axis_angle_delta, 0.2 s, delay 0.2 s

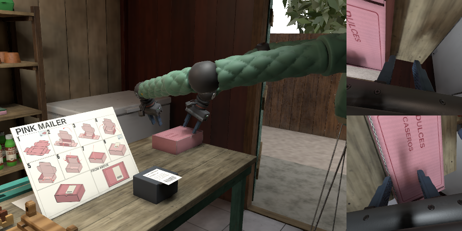R 803 141 103, 40 5 -92, 92 -7 39, 52. L 980 183 110, -3 -50 -87, 100 -7 1, 35. Base. Camera 24 1490 538, 53 -81 -23, -83 -55 2

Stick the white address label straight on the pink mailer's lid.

right position: 3.2 -4.3 1.1; rotation: 0.91 0.37 0.18 17.5; gripper: 3.7
left position: -3.7 7.6 2.9; rotation: 0.58 -0.79 0.22 4.0
base: 0.0 0.0 0.0
